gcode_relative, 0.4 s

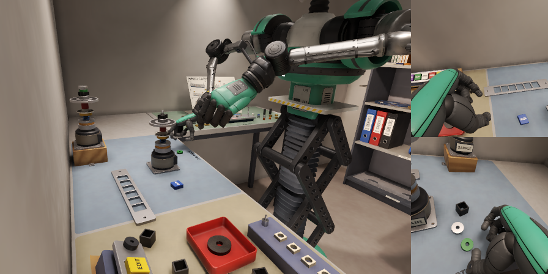R 402 -286 48, 22 27 -94, 76 -65 -1, 23, tips 17 20 106, 17 73 108, 6 43 74, -10 40 66, -21 39 60. L 503 138 249, 13 -47 -87, -97 -26 0, 19, tips 15 -23 124, 15 -71 126, 6 -43 74, -10 -41 66, -21 -39 59. Base. Camera 798 660 408, -46 -83 -31, -88 47 5

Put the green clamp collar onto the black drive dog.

T1 G91 G1 X0.4 Y0.7 Z-8.7 A0.0 B0.0 C0.0 S23.0
T2 G91 G1 X0.0 Y0.0 Z0.0 A0.0 B0.0 C0.0 S18.8
